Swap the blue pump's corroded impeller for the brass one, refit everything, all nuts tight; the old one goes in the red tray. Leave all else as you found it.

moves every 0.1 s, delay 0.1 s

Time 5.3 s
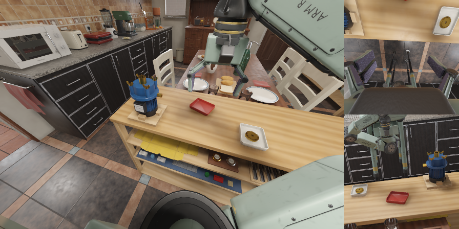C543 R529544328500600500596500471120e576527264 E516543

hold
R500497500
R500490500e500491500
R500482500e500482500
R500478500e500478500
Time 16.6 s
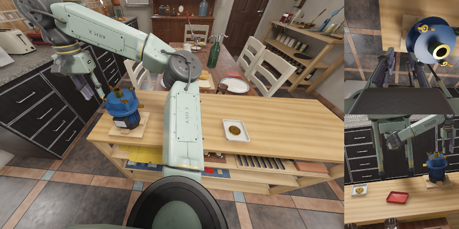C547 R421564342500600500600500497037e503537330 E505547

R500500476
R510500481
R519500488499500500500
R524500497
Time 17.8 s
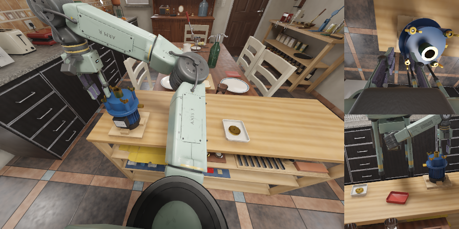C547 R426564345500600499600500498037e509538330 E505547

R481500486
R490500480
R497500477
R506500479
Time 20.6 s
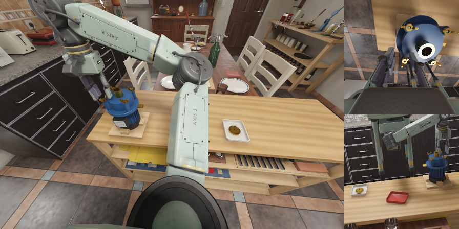C547 R427564344500600499600500498037e509538330 E505547

R477500498
R483500488
R491500480
R498500475
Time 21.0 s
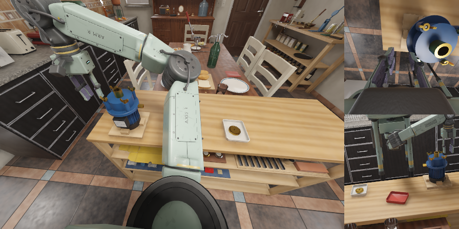C547 R420564340500600500600500498037e503537330 E505547

R504500476
R513500484
R521500493
R524500503
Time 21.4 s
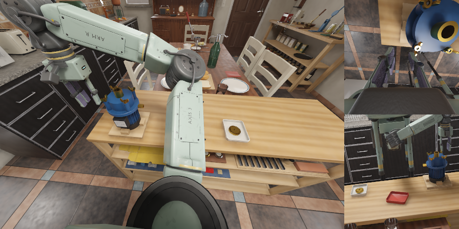C547 R425564333499600500600501498036e509537330 E505547

R522500511
R514500518
R504500522
R494500520
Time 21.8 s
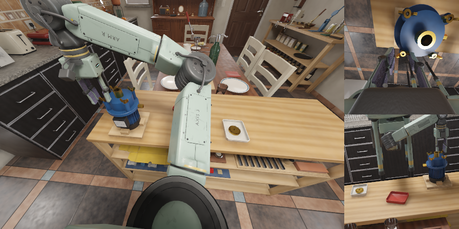C547 R431564340499600500600501498036e513538330 E505547

R490500516
R499501505
R510501495
R512500488
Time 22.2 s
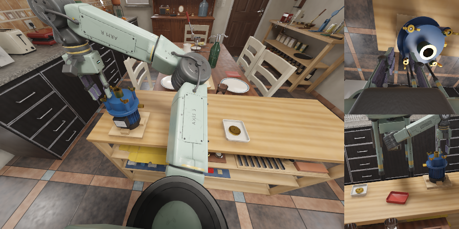C547 R431564342500600499600500498036e512539330 E505547

R505500487
R500500491
hold
hold
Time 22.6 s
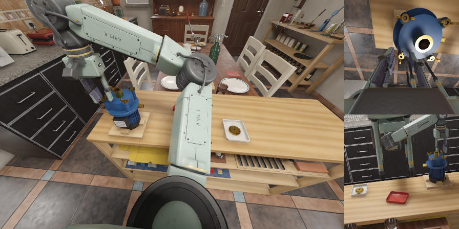C547 R432564339500600500600500498036e514539330 E505547

R500500500500500500464
hold
hold
hold
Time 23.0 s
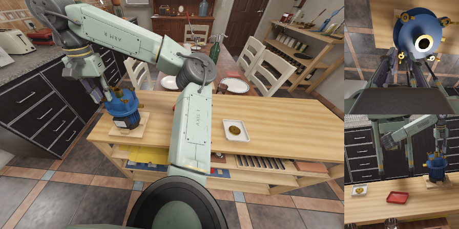C547 R432564339500600500600500498021e514539330 E505547

hold
hold
hold
hold
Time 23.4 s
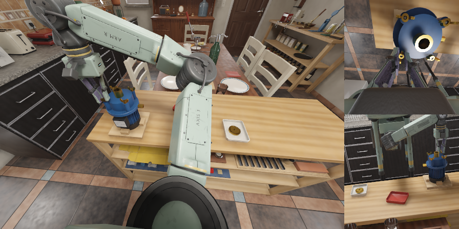C547 R432564339500600500600500498011e514539330 E505547

hold
R500498500
R500497500
R500497500
